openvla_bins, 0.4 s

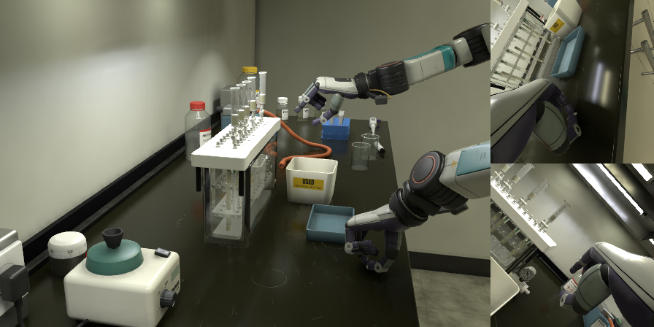R 156 -123 1284, -59 72 37, -80 -58 -16, 20, tips 15 20 122, 15 75 123, 6 36 87, -9 31 78, -18 32 70. L 211 187 902, -20 97 15, 58 24 -78, 0, tips 17 -39 104, 20 -54 103, 7 -32 76, -8 -29 69, -16 -31 60. Camera 441, 1 -96 -29

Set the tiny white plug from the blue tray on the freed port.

128 128 128 128 128 128 57 128 128 128 128 128 128 128 128 128 128 128 128 128 128 128 129 126 127 128 128 128 0 128 128 128 128 128 128 128 128 126 128 128 126 128 128 128
